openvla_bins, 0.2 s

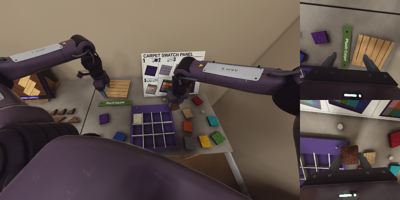R 153 25 628, 3 53 85, 97 -22 10, 54. L -279 -59 646, 0 57 82, -7 -82 57, 85. Base. Head 22 55. Camera 1435, 0 -58 -82

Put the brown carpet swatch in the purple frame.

106 148 114 132 139 140 95 128 128 128 128 128 128 196 128 128 128 128 128
